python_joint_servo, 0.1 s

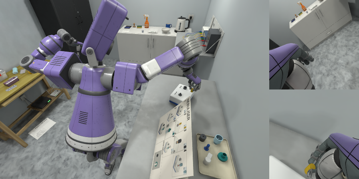R joints -8 127 -6 99 -93 68 -46, 391 -554 158, -1 0 -100, -32 -95 1, 9, tips 15 35 124, 24 60 126, 6 58 125, -10 43 56. L joints 42 86 6 120 79 -80 30, 441 372 307, 0 0 -100, -100 0 0, 96, tips 15 12 123, 21 -106 124, 4 -106 125, -13 -107 122. Torso joints 437. Base. Camera -438 -383 814, 71 24 -66, 29 -96 -4
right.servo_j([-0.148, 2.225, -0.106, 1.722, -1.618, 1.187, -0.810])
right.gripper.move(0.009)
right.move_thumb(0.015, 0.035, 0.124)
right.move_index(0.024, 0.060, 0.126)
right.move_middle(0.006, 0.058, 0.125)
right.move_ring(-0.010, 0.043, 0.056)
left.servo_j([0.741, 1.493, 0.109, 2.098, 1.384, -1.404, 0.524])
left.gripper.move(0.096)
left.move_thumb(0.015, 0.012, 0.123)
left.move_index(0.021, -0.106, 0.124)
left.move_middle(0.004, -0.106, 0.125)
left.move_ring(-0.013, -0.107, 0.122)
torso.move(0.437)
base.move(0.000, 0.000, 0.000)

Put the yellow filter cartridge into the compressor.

right.servo_j([-0.289, 2.274, 0.021, 1.670, -1.648, 1.122, -0.866])
right.gripper.move(0.000)
right.move_thumb(0.017, 0.052, 0.118)
right.move_index(0.022, 0.050, 0.122)
right.move_middle(0.005, 0.051, 0.122)
right.move_ring(-0.010, 0.042, 0.057)
left.servo_j([0.740, 1.492, 0.110, 2.097, 1.385, -1.404, 0.523])
